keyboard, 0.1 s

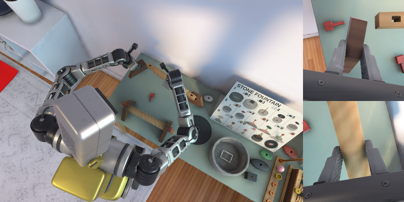R 139 986 492, 2 93 36, 60 -30 74, 37. L -59 983 596, 37 87 31, 60 3 -80, 24. Base. Camera 1141, 3 94 35, 100 -3 0

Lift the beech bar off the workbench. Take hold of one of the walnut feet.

R> a7 f4 s1 x37 L> d1 r1 w4 q4 l1 x23
